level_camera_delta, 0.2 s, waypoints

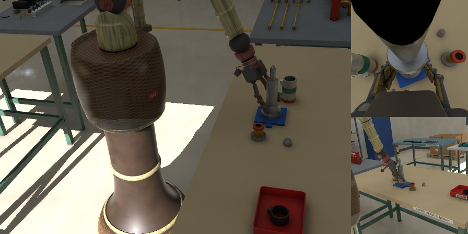R 301 915 1434, 40 87 -30, -60 0 -80, 78. Base. Camera 978, -5 55 83, 100 9 0

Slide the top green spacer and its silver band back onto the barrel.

R470480540500500500500 B501499500
